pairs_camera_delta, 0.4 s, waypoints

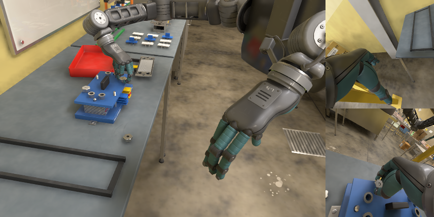R -154 -118 960, -4 83 55, 84 33 -43, 21, tips 14 28 124, 24 64 125, 6 64 125, -10 43 56. L 129 76 443, -5 83 56, 85 -26 46, 96, tips 15 12 123, 21 -106 124, 4 -106 125, -12 -107 122. Base. Camera 533, 5 -83 -56

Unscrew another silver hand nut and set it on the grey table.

R: position x=-1 y=+0 z=-1 rotation rx=-0.8 ry=+24.2 rz=+16.3 grip=+13 thumb thumb_x=+1 thumb_y=-8 thumb_z=-1 index index_x=+0 index_y=+9 index_z=-1 middle middle_x=-3 middle_y=+8 middle_z=+0 ring ring_x=+0 ring_y=-1 ring_z=+4 | L: position x=+0 y=+0 z=+0 rotation rx=+0.1 ry=+0.0 rz=+0.0 | base forward=+0 left=+0 turn_left=+0.0
